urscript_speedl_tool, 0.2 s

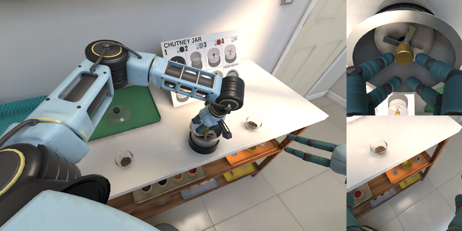R 405 372 213, 15 66 73, 98 0 -20, 112, tips 19 -82 121, 19 81 122, -19 81 122, -19 -81 122. L 118 461 361, -11 95 29, -92 0 -38, 27, tips 19 22 131, 19 -21 131, -19 -11 128, -19 11 127. Base. Head 32 48. Camera 546, 0 74 67, 100 0 0

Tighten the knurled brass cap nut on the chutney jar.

speedl(in_tool([-0.074, -0.235, 0.090, 0.59, 0.53, -0.41]), a=5) # right
rq_move(0) # right
set_thumb([0.000, 0.022, 0.011]) # right
set_index([0.000, -0.037, 0.021]) # right
set_middle([0.000, -0.033, 0.014]) # right
set_ring([0.000, 0.035, 0.016]) # right
speedl(in_tool([-0.001, 0.030, -0.024, -0.57, 0.00, -1.77]), a=5) # left
rq_move(190) # left
set_thumb([0.000, 0.000, 0.000]) # left
set_index([0.000, 0.000, 0.000]) # left
set_middle([0.000, -0.036, 0.012]) # left
set_ring([0.000, 0.037, 0.013]) # left
set_base([0.000, 0.000, 0.00])
set_head([0.00, 0.00])
